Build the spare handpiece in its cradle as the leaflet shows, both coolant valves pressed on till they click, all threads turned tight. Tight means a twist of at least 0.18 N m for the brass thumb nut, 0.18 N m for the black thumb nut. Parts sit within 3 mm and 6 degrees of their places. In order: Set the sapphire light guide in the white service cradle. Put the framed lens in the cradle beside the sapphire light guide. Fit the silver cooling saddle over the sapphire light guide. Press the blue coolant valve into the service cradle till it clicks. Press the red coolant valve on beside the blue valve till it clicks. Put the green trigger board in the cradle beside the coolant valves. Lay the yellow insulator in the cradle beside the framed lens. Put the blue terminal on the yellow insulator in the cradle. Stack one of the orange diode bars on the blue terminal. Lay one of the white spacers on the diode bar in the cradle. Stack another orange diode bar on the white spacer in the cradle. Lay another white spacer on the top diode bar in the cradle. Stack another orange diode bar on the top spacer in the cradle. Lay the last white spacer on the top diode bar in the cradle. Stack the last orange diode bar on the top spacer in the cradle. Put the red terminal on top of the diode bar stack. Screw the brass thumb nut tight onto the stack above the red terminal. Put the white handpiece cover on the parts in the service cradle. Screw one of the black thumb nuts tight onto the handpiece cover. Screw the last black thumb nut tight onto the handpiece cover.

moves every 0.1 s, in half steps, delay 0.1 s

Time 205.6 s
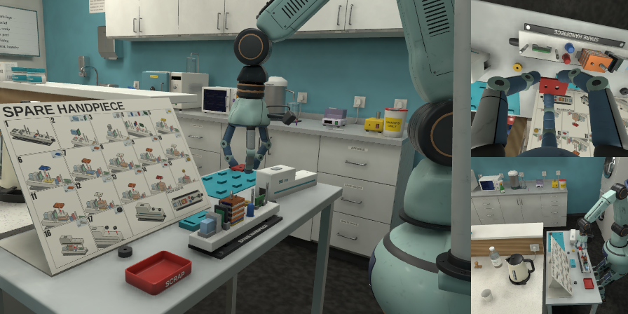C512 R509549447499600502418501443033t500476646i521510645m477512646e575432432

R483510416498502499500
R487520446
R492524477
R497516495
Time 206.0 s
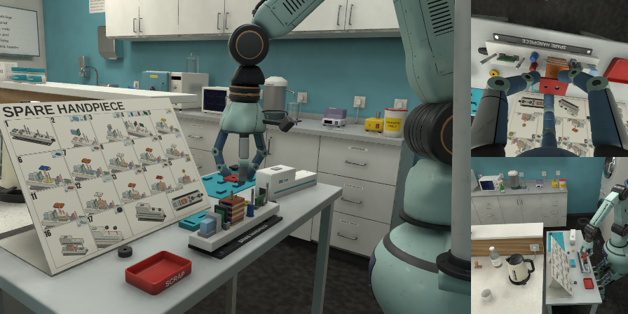C512 R505551429499600503417501444033t500476646i521510645m477512646e572432429

hold
R500500500
hold
hold
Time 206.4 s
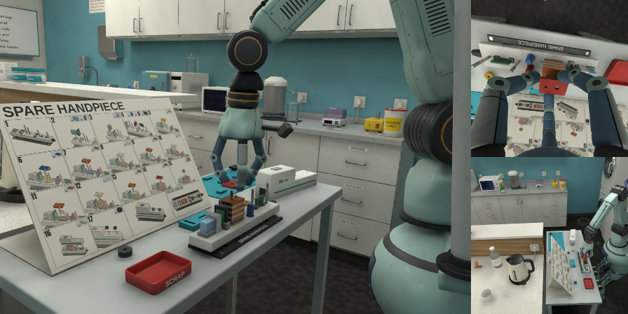C512 R505553428499600502417500444033t500476646i521510645m477512646e571433429

R500504500499500502500
R501506498
R501508498501502502500
R500508500
R500506500499500502500
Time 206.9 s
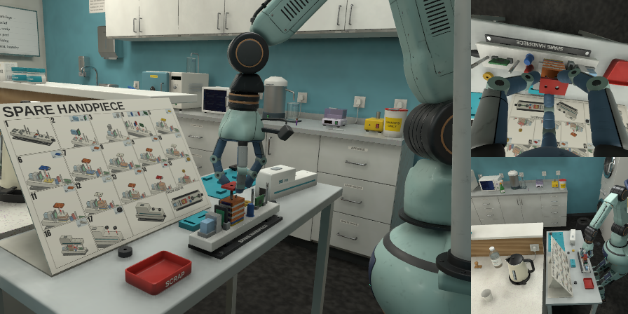C512 R505554428498600502417499444033t500476646i521510645m477512646e571433429

R500504500i494501499
R500504500
R500504500
R500506500
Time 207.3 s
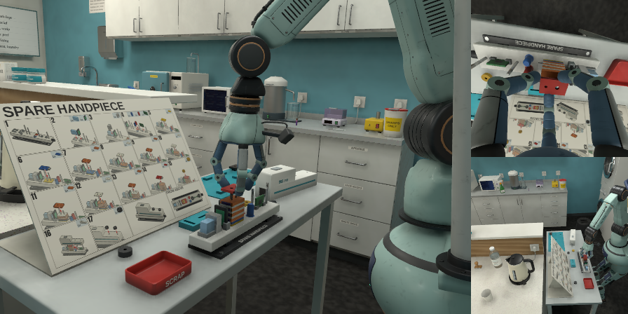C512 R505555428497600502417499444033t500476646i521511646m477512646e570433429

R500508500
R500510500
R500510500
R500510500
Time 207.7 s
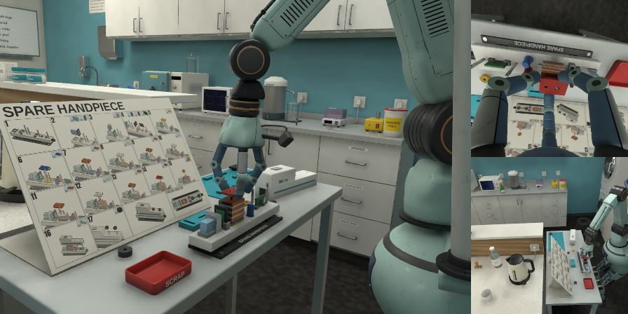C512 R505557428497600502417499444033t500476645i521511646m476512646e569434429

R500510500
R500510500
R500510500
hold
